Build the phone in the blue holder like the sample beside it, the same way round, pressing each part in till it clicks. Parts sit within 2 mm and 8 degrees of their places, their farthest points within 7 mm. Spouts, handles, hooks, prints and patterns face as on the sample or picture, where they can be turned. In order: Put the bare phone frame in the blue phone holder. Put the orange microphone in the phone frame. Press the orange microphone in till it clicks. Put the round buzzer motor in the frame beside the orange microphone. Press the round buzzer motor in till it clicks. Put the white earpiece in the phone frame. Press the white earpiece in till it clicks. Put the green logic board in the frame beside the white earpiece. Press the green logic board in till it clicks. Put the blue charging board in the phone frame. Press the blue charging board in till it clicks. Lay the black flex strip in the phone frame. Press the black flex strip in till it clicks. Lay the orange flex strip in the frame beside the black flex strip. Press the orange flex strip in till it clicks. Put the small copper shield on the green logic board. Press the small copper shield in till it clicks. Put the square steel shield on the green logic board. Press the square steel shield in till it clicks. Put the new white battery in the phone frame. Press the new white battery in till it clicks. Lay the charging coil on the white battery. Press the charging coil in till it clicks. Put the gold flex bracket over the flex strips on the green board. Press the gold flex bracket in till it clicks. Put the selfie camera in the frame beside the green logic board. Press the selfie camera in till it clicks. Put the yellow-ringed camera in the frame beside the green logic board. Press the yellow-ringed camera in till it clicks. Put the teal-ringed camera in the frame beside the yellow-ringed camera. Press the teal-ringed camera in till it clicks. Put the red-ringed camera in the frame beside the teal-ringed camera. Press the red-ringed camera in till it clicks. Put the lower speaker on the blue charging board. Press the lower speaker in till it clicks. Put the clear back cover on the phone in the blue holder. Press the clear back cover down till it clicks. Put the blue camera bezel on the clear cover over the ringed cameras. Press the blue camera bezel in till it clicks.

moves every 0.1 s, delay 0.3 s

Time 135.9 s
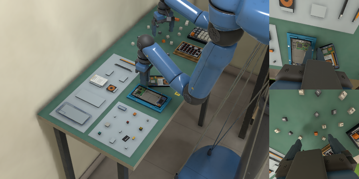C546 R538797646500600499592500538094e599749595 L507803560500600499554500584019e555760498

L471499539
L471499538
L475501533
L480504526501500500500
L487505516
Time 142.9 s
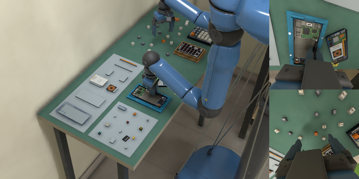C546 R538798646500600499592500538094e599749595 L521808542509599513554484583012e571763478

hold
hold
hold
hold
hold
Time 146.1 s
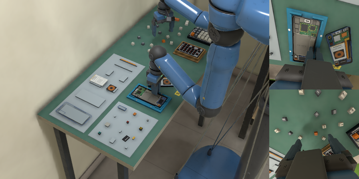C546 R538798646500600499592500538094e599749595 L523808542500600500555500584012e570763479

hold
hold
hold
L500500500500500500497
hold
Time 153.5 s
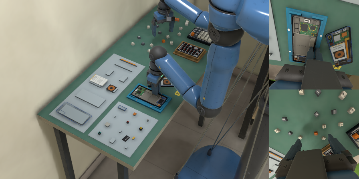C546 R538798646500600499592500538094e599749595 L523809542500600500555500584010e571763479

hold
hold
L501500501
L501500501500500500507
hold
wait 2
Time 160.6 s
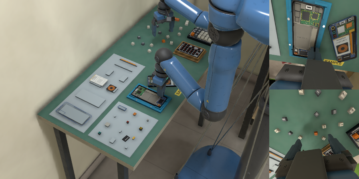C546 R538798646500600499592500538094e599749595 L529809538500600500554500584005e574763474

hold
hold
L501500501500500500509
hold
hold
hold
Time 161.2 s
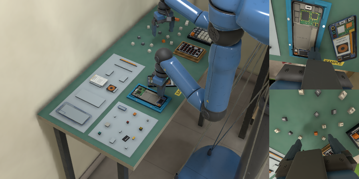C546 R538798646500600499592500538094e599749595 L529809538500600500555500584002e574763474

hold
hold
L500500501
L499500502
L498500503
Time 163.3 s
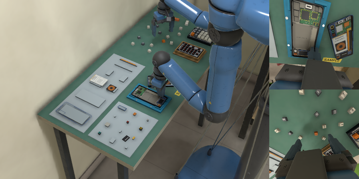C546 R538797645500600499592500538094e599749595 L530808538507599511554487583003e577763471

L502500501502500498500
L501500501
hold
hold
hold
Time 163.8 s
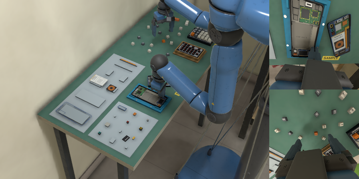C546 R538797645500600499592500538094e599749595 L530808538511598516554481582000e578762471

hold
hold
hold
L500498500498500501510
L499495500496501503537
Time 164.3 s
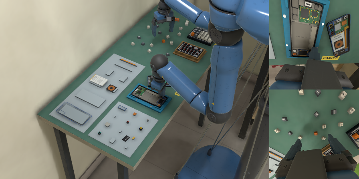C546 R538798646500600499592500538094e599749595 L530808538511598516554481582000e578762471

L498494500494507505500
L498494500493514507540
L496496501493524508538
L493498501494534507540
L492500500496541505530
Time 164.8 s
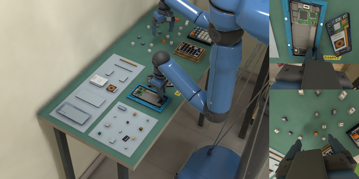C546 R538798646500600499592500538094e599749595 L530806538506599509561490579023e577763472

L491501500499546503535
L491501501500548502500
L491501501500548502500
L492502501499544502500
L493502501499537502500
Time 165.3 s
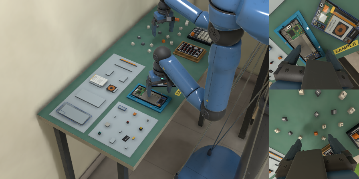C546 R538798646500600499592500538094e599749595 L526806538498600502598502518094e574763474

L495501500500528502500
L497501500500519501500
L499501500500510501500
L499500500
hold
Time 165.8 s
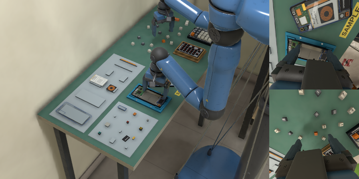C546 R538798646500600499592500538094e599749595 L522807539496600503587505450094e573763476

hold
hold
L501500500497500501500
L501500499495500502500
L501501500496500501500
L500502500497500501500
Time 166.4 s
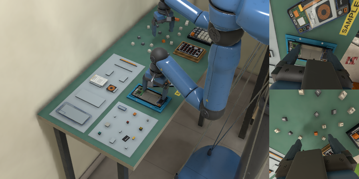C546 R538798646500600499592500538094e599749595 L522807539495600502584505445094e573763476

L500502500
L500502499
hold
L499502500
L498500501
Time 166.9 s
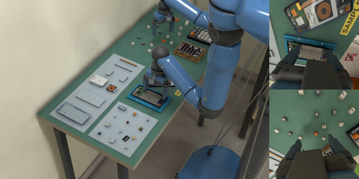C546 R538797646500600499592500538094e599749595 L522807539493600497583504445094e572763477

hold
L499500501
L499500501
hold
hold
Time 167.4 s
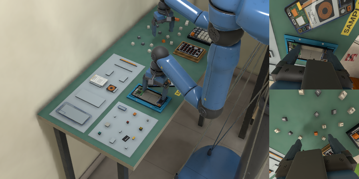C546 R538798646500600499592500538094e599749595 L521808539493600497583504445094e572763477

hold
L500499500500500499500
L500499500501500498500
L500500500502500498500
L500500500503500497500
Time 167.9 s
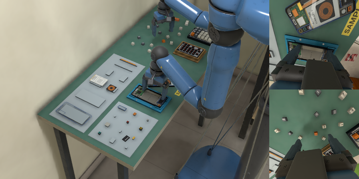C546 R538798646500600499592500538094e599749595 L521808539493600497583504445094e571763478

L500500500503500497500
L499500501
L498500501
L496500502
L495500503
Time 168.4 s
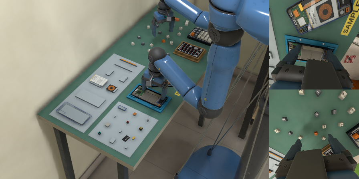C546 R538798646500600499592500538094e599749595 L521808540498600501584502445094e571763478

L495500503
L495499503
L495499503
L496500503
L496500503
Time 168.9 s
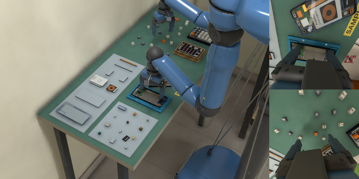C546 R538798646500600499592500538094e599749595 L519808541498600501584502445094e570763480

L495500503
L495500503500500501500
L495500502
L496499503
L496499503
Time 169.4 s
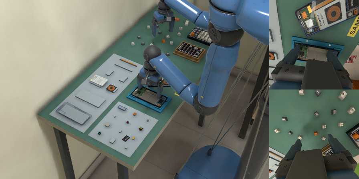C546 R538798646500600499592500538094e599749595 L516808543498600501584502445094e568763482

L496500503501500501500
L496500502
L497500501500500500500
L498500501
hold
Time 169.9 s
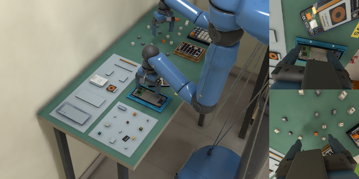C546 R538798646500600499592500538094e599749595 L513808544496600501584504445094e567763484

hold
L500499500
L500499501
L499500501
hold
hold
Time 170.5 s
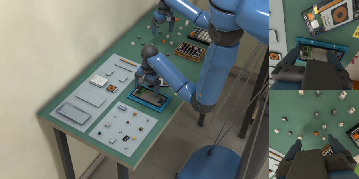C546 R538798646500600499592500538094e599749595 L513808545497600501584503445094e566763484

L499499500
hold
hold
hold
L500500501
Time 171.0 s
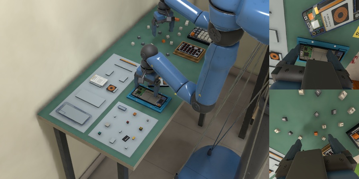C546 R538798646500600499592500538094e599749595 L512808545497600501584503445094e566763485

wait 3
L499500501
L499499501
L499498501
L499497501
L499496501
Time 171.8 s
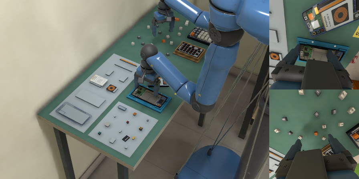C546 R538797646500600499592500538094e599749595 L512808545497600501583503445094e565763485

L499495501
L499494500
L500494500
L500494500
L499493500
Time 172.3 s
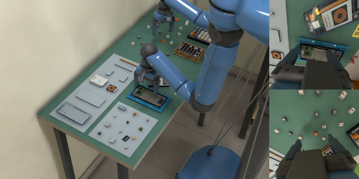C546 R538798646500600499592500538094e599749595 L512806545497600501584503445094e565763485

L499493500
L499494500
L499495501
L500496501
L500497500
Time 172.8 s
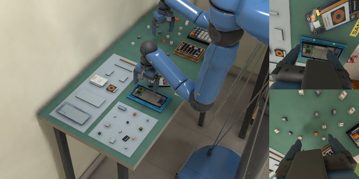C546 R538797646500600499592500538094e599749595 L511803546497600501584503445094e564763486

hold
hold
hold
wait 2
L500500500500495499487
L500500501500489498474
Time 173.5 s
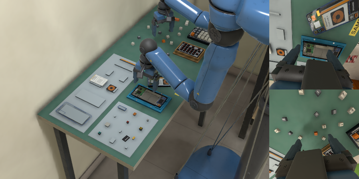C546 R538798646500600499592500538094e599749595 L511801546497600501584503445094e564762487

L499501502500481498500
L498502503499472498463
L498503504499465498500
L499503504500460499480
L498502504500458500500
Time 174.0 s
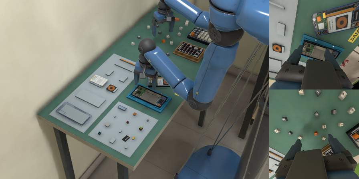C546 R538798646500600499592500538094e599749595 L511802546499600500594501466070e563762488

L498502504500458501487
L498503504500458501500
L498503504500459500500
L499502504500464500500
L499502503500471500500
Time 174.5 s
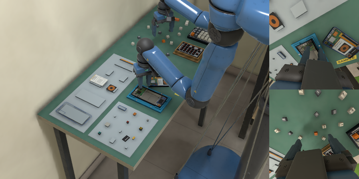C546 R538798646500600499592500538094e599749595 L510804549500600500587500549030e561762490

L499501502501481500500
L500500501501490500500
L500500500500496500500
hold
L500500500500500500500
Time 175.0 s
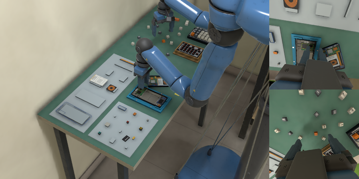C546 R538798646500600499592500538094e599749595 L509804551500600500557500582030e560762491

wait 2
L499501502500500500486
L497502504500500500483
L496504504
L496506503
L498506502
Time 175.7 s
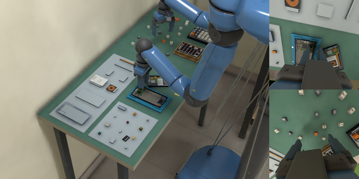C546 R538797646500600499592500538094e599749595 L508805552500600500555500584030e559761492

L499504501
L500502500
L500501499
hold
hold
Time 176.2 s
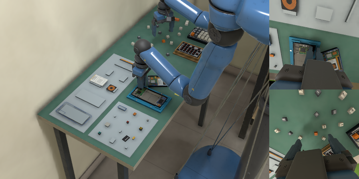C546 R538798646500600499592500538094e599749595 L507808553500600500555500584013e559761493

hold
hold
L501500500
hold
L500500500
hold
hold
hold
L500499500500500500497
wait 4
